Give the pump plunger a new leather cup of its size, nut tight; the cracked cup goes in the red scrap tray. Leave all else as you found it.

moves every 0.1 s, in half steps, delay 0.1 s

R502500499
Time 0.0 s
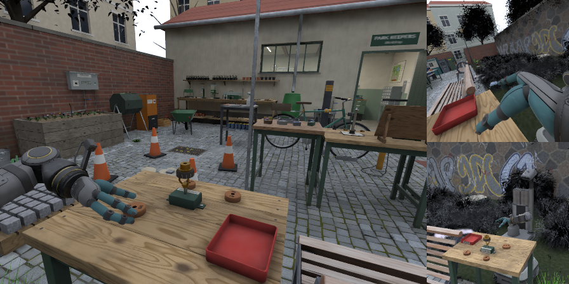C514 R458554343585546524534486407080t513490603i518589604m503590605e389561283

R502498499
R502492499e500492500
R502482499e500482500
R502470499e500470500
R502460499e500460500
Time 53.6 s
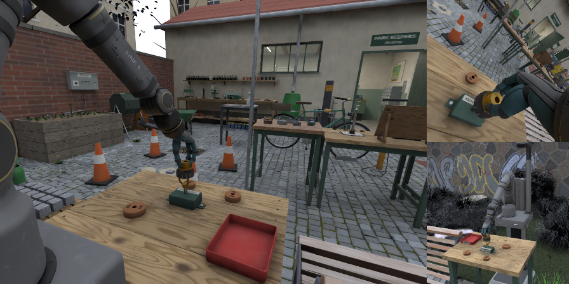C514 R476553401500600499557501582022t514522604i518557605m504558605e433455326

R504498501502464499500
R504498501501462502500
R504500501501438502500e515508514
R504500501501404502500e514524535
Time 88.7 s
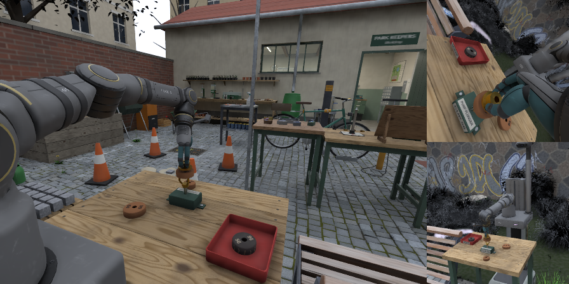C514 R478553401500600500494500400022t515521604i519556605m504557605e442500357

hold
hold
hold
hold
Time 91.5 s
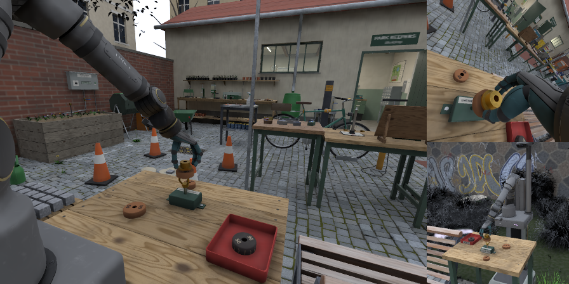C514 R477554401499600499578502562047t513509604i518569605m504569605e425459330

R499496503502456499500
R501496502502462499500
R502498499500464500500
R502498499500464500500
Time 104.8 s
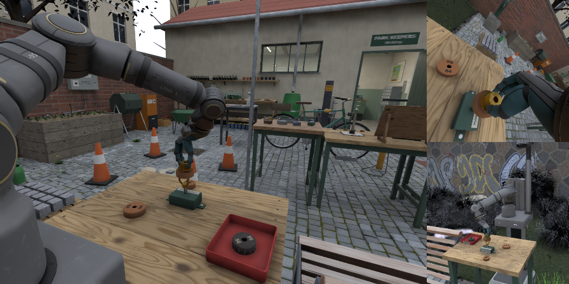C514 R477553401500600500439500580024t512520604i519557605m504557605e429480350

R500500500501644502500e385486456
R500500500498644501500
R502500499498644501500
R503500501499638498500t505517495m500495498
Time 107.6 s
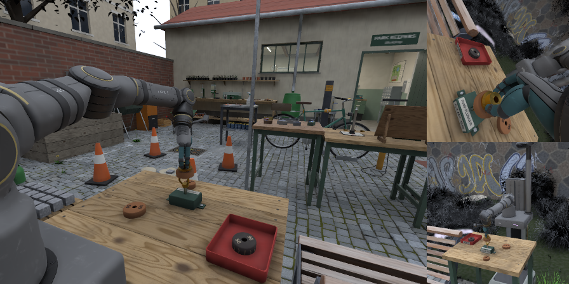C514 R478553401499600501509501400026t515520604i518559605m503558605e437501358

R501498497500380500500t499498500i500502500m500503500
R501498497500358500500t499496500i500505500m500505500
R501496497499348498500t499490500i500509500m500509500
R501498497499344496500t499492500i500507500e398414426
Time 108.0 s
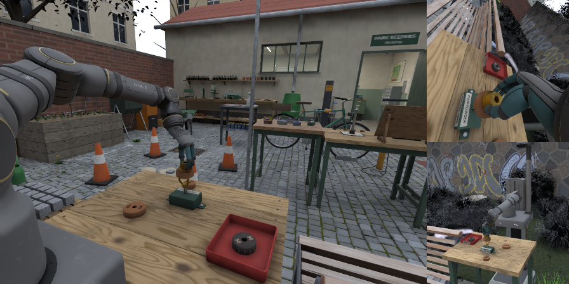C514 R478554401498600502565502424033t514517604i518563605m503563605e420493354

R502496499499344496500
R499498498499344496500
R499500498499344498500i500501500
R499504498499346498500
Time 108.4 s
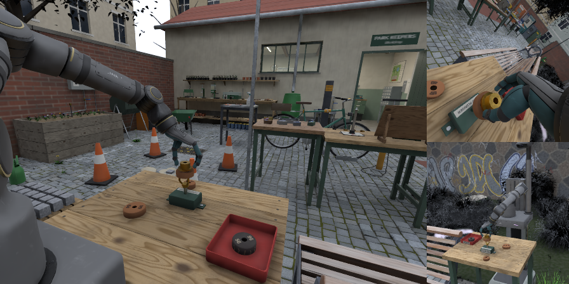C514 R478553401498600501600502497045t513510604i518568605m503569605e408479343

R497504499501352497500
R498498501503382497500
R497492503505416496500
R499490504504442499500
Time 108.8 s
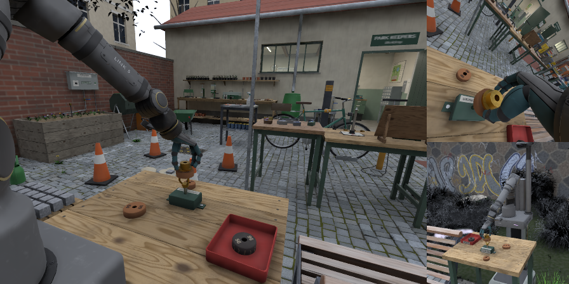C514 R477555401499600499575502566046t513510604i518569605m503569605e421461332

R499492503502456499500
R503494501503462501500
R502496499500464500500
R503498501502464499500e511500500
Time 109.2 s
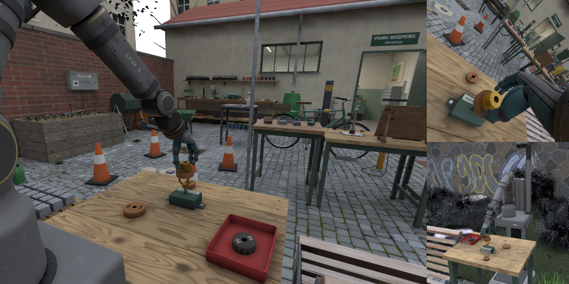C514 R477554401499600500556501583046t513510604i518569605m503569605e433456327

R501498502502462499500
R501498502502444499500
R501498502502420499500e519510517
R501498502502398499500e511526538
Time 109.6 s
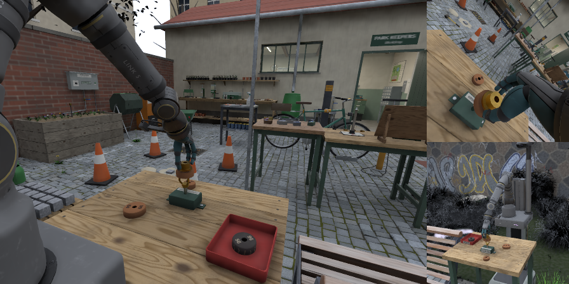C514 R477554401499600499535501594046t513510604i518569605m503569605e436456327

R501496504504376501500e505546564
R501496502504362501500e504570585
R502496499504352501500e508594601
R501498497502348499500e513614604
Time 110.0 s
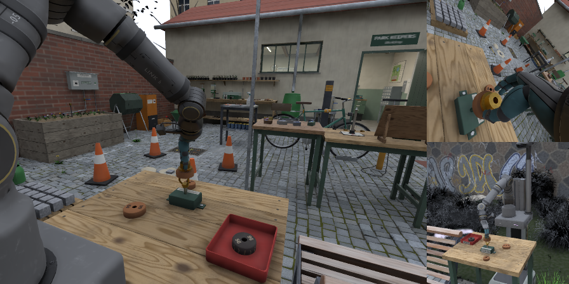C514 R477553401500600500470500596046t513510604i518569605m503569605e437462335

R499498496502346499500e517630598
R496500495500346500500e530630581
R495502493499346503500
R497504492499352503500
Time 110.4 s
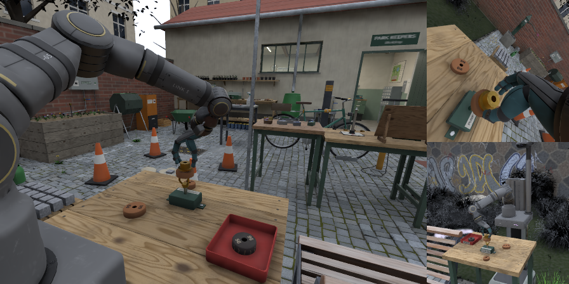C514 R477553401501600501409501542046t513510604i518569605m503569605e439480350

R502502493499368503500
R505500496499392503500e543570513
R504498499500430500500
hold
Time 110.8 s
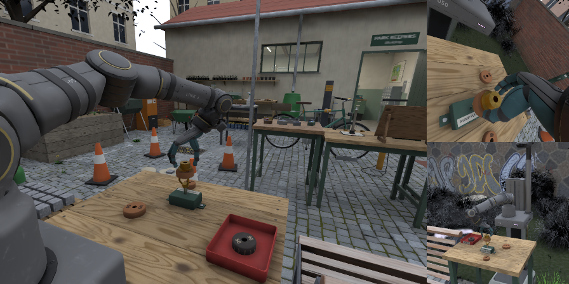C514 R477553401500600500403500474046t513510604i518569605m503569605e448494355

R499500498500486500500
hold
hold
hold
R500498500500502500500t500504500i500497500m500497500
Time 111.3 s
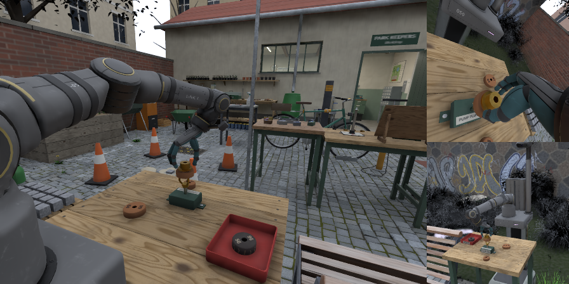C514 R477553400500600500407500464046t513510604i518569605m503569605e449497355

Rt500509500i500491500m500491500
Rt500512500i500488500m500488500
R502500499500502500500t500508500i500492500m500492500
Ri500498500m500499500
R502500499500506500500t501509498i500496499m500500499
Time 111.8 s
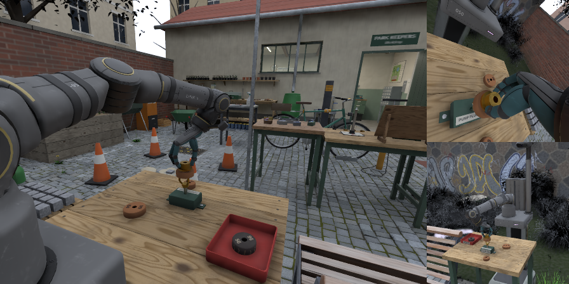C514 R477553401500600500406500465027t513519605i518559605m503559605e449497355

R500500500500514500500t501516496i499491498m500498499
R500498500500530500500m500497499
R500498500500564500500t502517495i499488497m500494499
R498498501500598500500
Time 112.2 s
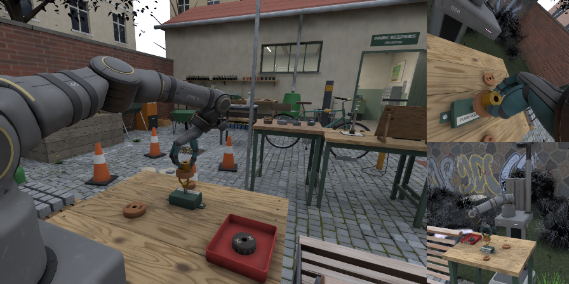C514 R478554401500600500404500471024t512521604i518558605m503558604e448496355

R497498499500624500500
R497498499501636502500i500488497
R498498501501642502500
R498498501499644503500e412442472
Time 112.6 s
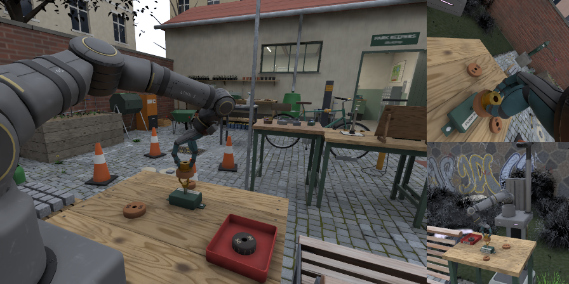C514 R477554401500600500404500529023t512521604i518557605m503557605e441487354

R498498501499644503500
R500500500499644503500
R500500500500642500500
R500500500500642500500t504519495m501497499
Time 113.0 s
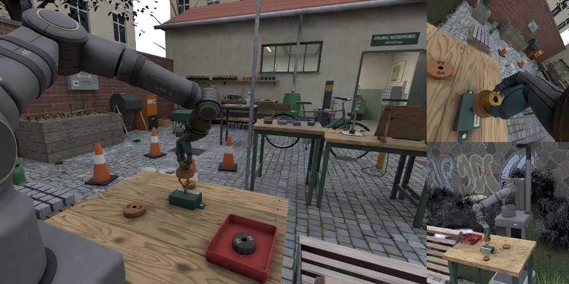C514 R477554401499600500452500588023t511520604i519556605m503556604e427479349

R500500500498644501500
R500500500500642500500
R500500500500638500500e393540467
R501500502501632497500
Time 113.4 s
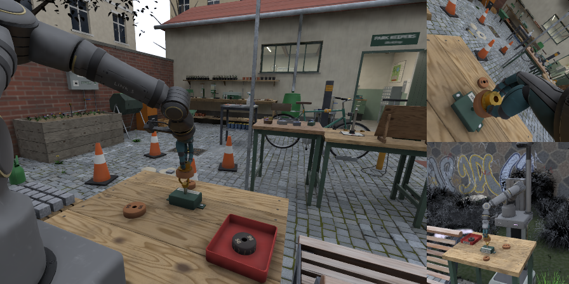C514 R477554401498600499528501596023t511521604i519557605m504557605e410476342

R501500504501628497500t505516495
R499500504499628496500
R499500504499630496500e462612520
R501500504497636497500e502574529
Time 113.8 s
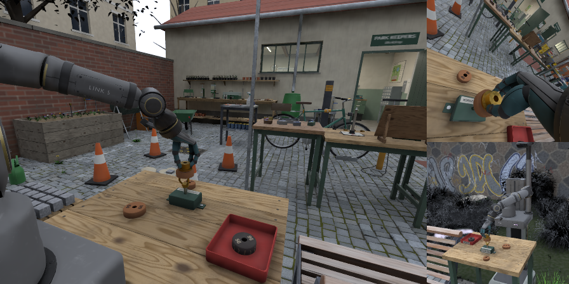C514 R477554401497600500583502555023t512522604i519558605m504558605e395489340

R503500501497642497500e540534541
R503500501497644497500e571508551
R503500501497646497500t506516495i498487496m500494498e603488559
R504500501497644497500e625488560
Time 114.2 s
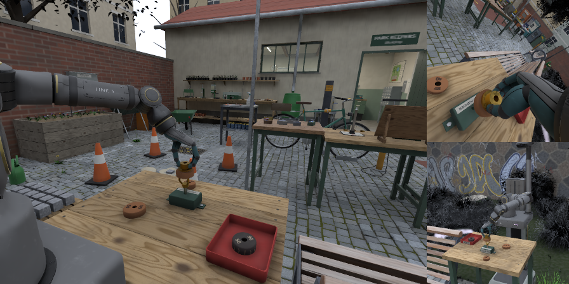C514 R477554401497600501599503484023t512522604i519558605m504558605e398498346

R504498501497644497500e646496559
R504498501496644499500e660512550
R504498501496634499500e659520536
R504498499496618501500
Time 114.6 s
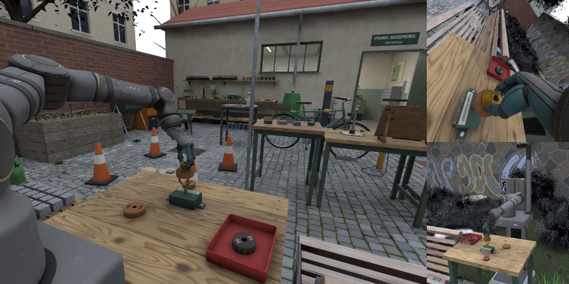C514 R477554401499600501559501419023t514522604i518558605m503557604e418497355

R504498499498588501500t502516496m500496499
R504498499498554501500
hold
hold
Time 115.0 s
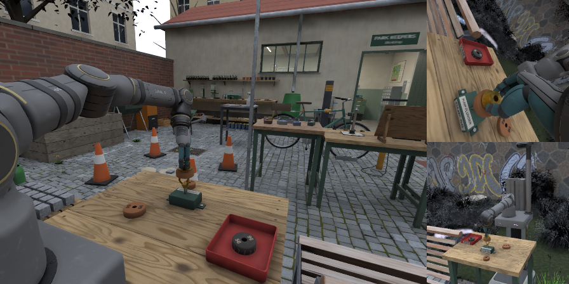C514 R477554401500600501509501400023t514522604i517558605m503557605e436500358

hold
hold
hold
R501498497500496500500t501508498i500493498m501498499
R501498497500488500500t501500500i500500501m500499500
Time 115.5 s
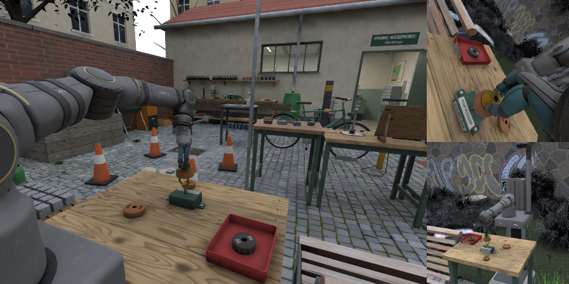C514 R477554401500600500505500400023t513522604i517558605m503557605e438501358

R501498497500470500500t500499500i500501500m500501500
R502498499500446500500t500499500i500502500m500502500
R504500499500414500500t500499500i500502500m500503500
R504500499502384499500t500498500i500503500m500503500e381444470
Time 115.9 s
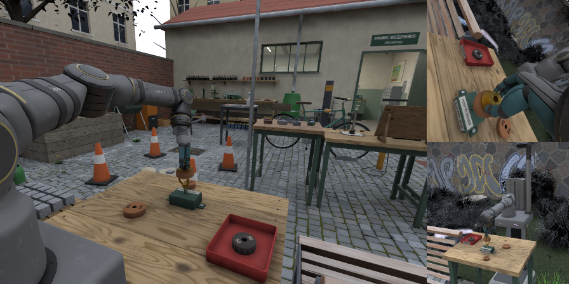C514 R477554401499600500518500402027t514519605i518560605m503558605e433499357

R501498497502364499500t499491500i500508500m500509500
R501498497499354498500t499491500i500508500m500509500
R499498498499350498500m501507500e405414427
R500498500499350498500i500502500
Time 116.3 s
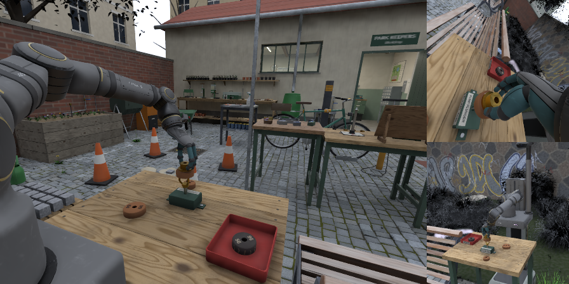C514 R478554401499600501574502433041t513513605i518567606m503566605e415490352

R500500500501350497500
R499500498501350497500
R499502498501350497500
R497502499501356497500
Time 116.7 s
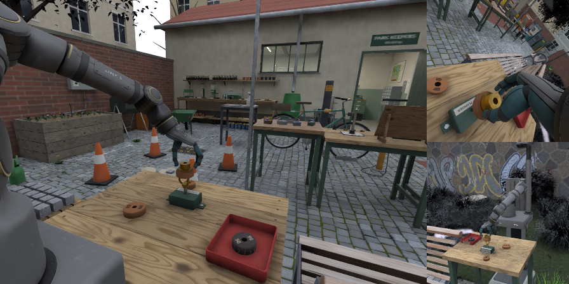C514 R478554401498600500600502508046t513510605i518569606m504569605e408475340

R498498501503386497500
R497494503504420499500
R499492504504446499500
R499494504502458499500e563476474
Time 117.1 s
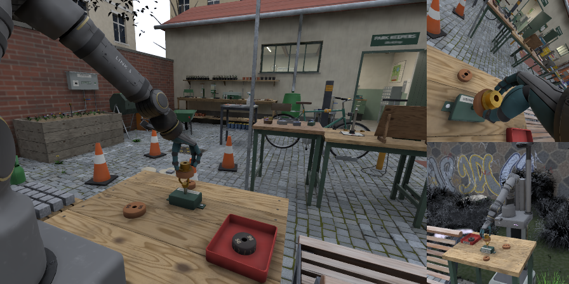C514 R477554401499600499573501568046t513510605i518569606m504569605e425459330

R501496502502464499500
R502496499500466500500
R502498499500466500500e516496497
R502498499500464500500
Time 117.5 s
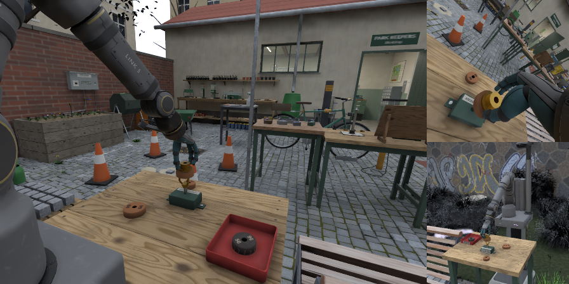C514 R477554401499600500557500582046t513510605i518569606m504569605e433456327

R501498502502454499500
R501498502503434501500e520506508
R501498502503414501500e514516523
R501498504504392501500e510532545
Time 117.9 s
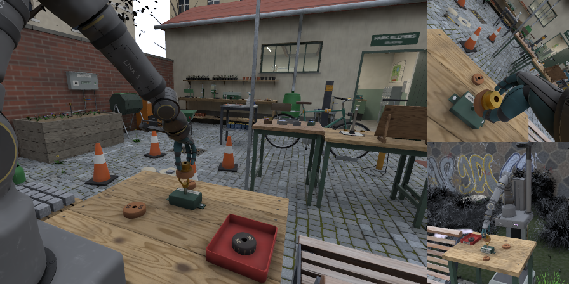C514 R477554401499600499536501593046t513510605i518569606m504569605e436456327

R501496504504374499500e505552570
R501496502504362499500e504576590
R500496500504354499500e505598600
R499498496503352501500e512618600
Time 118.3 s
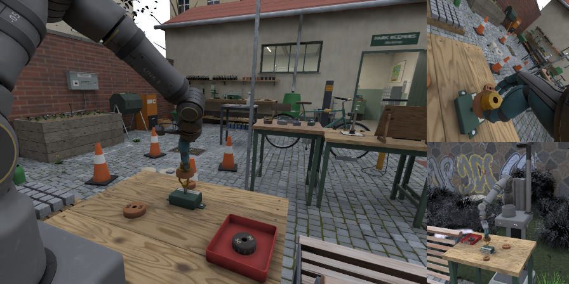C514 R477554401500600500474500597046t513510605i518569606m504569605e437463336

R498500494501350502500e522626588
R497502492501350502500
R497502492499350503500
R500502494499362503500
